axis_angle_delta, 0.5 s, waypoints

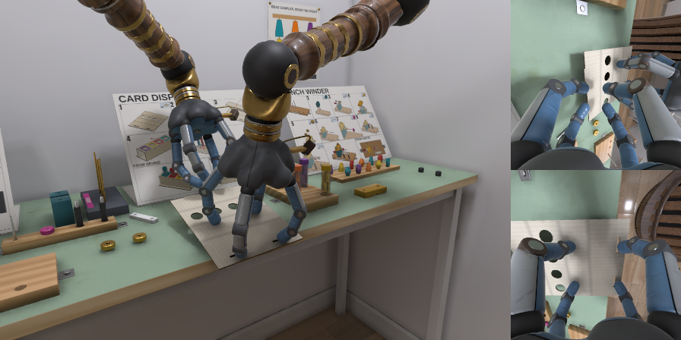R 454 74 29, 27 0 -96, -69 70 -19, 110, tips 0 -63 179, 64 2 179, 4 67 179, -64 -1 179. L 616 74 89, -54 0 -84, -59 -71 38, 43, tips 0 32 178, 31 0 179, 0 -31 179, -31 0 179. Base. Camera -33 361 283, 82 -51 -25, -53 -85 -2

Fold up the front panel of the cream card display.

right position: 0.1 -0.1 -0.6; rotation: -0.08 -1.00 -0.02 0.7; gripper: 10.9; thumb: 0.0 0.0 -0.1; index: 0.7 -0.1 0.1; middle: -0.5 -0.2 0.0; ring: 0.0 0.2 0.0
left position: 0.2 0.0 -1.3; rotation: -0.01 1.00 0.00 2.3; gripper: 4.4; thumb: 0.0 0.0 0.0; index: 0.0 0.0 0.0; middle: 0.0 0.0 0.0; ring: 0.0 0.0 0.0
base: 0.0 0.0 0.0
